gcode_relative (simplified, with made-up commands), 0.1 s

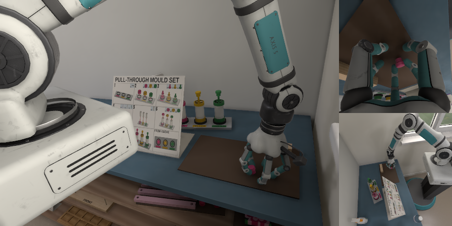R 517 -168 28, -3 17 -98, -26 95 18, 47, tips 0 -40 147, 38 -12 147, 18 22 147, -17 20 147, -37 -13 147. Base. Camera -2 -375 495, 61 67 -42, 68 -72 -13

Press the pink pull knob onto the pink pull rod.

G91 G1 X0.1 Y-0.5 Z-0.7 A0.0 B0.0 C0.0 S31.3
